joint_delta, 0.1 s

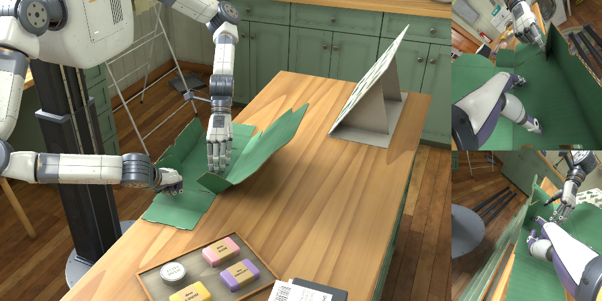R joints 7 43 -37 101 78 -59 -70, 363 -158 796, 1 9 -100, -1 100 9, 0, tips 25 84 87, 34 138 102, 6 40 64, -10 37 59, -21 38 54. L joints 44 42 -87 104 51 -34 -4, 409 57 815, 3 -3 -100, -34 94 -4, 96, tips 15 13 123, 21 -106 124, 4 -107 126, -13 -107 122, -28 -103 103. Torso joints 802. Base. Camera 996 -985 1624, -39 74 -55, 89 45 -3

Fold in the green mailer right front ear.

R504500501495504496496500t500500500i495500501m500500500r500500500l500500500 L501490486478518501481493t498486504m503508502r500500500l500499500 T499 B500500500
